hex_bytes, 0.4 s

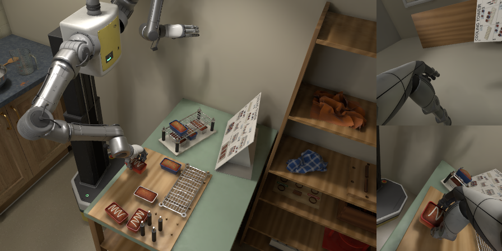R -189 1170 1031, 0 100 -1, 53 1 85, 49, tips 13 18 134, 25 83 136, 7 84 135, -11 84 132. L 42 730 1572, 53 37 76, -84 35 42, 104, tips 9 10 133, 25 -112 135, 6 -113 135, -11 -113 131. Camera 1245, 4 66 75, 100 -7 0

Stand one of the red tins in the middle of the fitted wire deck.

795A444F98037FE85FAAA800800800800800800800800800800800800800800800800800800000800800800800800800800800800800800800
